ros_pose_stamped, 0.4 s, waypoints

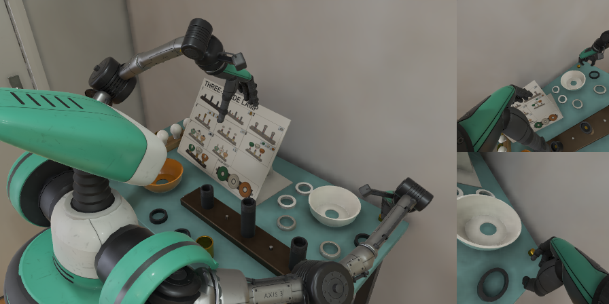R 708 -318 51, 0 0 -100, 86 50 0, 22, tips 15 21 124, 15 73 125, 6 44 75, -9 40 66, -22 39 60. L 455 12 386, 0 0 -100, -100 0 0, 96, tips 15 12 123, 21 -106 124, 4 -106 125, -13 -107 122, -28 -104 102. Base. Camera -130 -551 823, 57 59 -57, 71 -70 -1
right_pose: {position: {x: 0.7084, y: -0.3181, z: 0.0510}, orientation: {x: -0.499, y: -0.867, z: 0.001, w: 0.001}}
right_gripper: {position: 0.0224}
right_thumb: {thumb_x: 0.0152, thumb_y: 0.0207, thumb_z: 0.1244}
right_index: {index_x: 0.0153, index_y: 0.0727, index_z: 0.1253}
right_middle: {middle_x: 0.0062, middle_y: 0.0436, middle_z: 0.0745}
right_ring: {ring_x: -0.0095, ring_y: 0.0403, ring_z: 0.0662}
right_little: {little_x: -0.0215, little_y: 0.0391, little_z: 0.0600}
left_pose: {position: {x: 0.4554, y: 0.0125, z: 0.3858}, orientation: {x: -0.707, y: 0.707, z: 0.001, w: 0.000}}
left_gripper: {position: 0.0960}
left_thumb: {thumb_x: 0.0150, thumb_y: 0.0120, thumb_z: 0.1231}
left_index: {index_x: 0.0211, index_y: -0.1056, index_z: 0.1242}
left_middle: {middle_x: 0.0039, middle_y: -0.1062, middle_z: 0.1253}
left_ring: {ring_x: -0.0126, ring_y: -0.1069, ring_z: 0.1215}
left_little: {little_x: -0.0282, little_y: -0.1044, little_z: 0.1022}
base: {forward: 0.0000, left: 0.0000, turn_left: 0.000}

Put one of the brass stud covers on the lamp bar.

right_pose: {position: {x: 0.7593, y: -0.2952, z: 0.0563}, orientation: {x: -0.603, y: -0.794, z: -0.058, w: -0.045}}
right_gripper: {position: 0.0225}
right_thumb: {thumb_x: 0.0151, thumb_y: 0.0208, thumb_z: 0.1244}
right_index: {index_x: 0.0152, index_y: 0.0729, index_z: 0.1253}
right_middle: {middle_x: 0.0061, middle_y: 0.0436, middle_z: 0.0749}
right_ring: {ring_x: -0.0095, ring_y: 0.0402, ring_z: 0.0661}
right_little: {little_x: -0.0214, little_y: 0.0391, little_z: 0.0601}
left_pose: {position: {x: 0.4552, y: 0.0124, z: 0.3859}, orientation: {x: -0.707, y: 0.707, z: 0.001, w: 0.000}}
base: {forward: -0.0001, left: 0.0000, turn_left: 0.000}
